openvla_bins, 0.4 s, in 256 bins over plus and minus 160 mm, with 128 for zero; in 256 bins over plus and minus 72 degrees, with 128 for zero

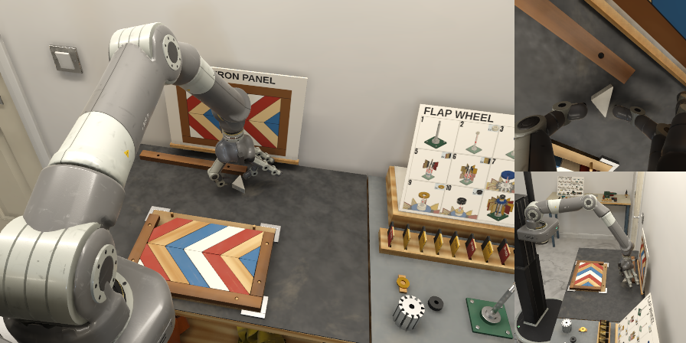R -61 26 1297, 3 71 70, 93 -27 24, 39, tips 0 -32 158, 30 125 157, 0 30 161, -30 124 157. Base. Camera 1794, 3 -73 -69

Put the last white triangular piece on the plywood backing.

128 130 130 128 128 128 64 128 128 128 128 128 128 128 128 128 128 128 128 128 128 128
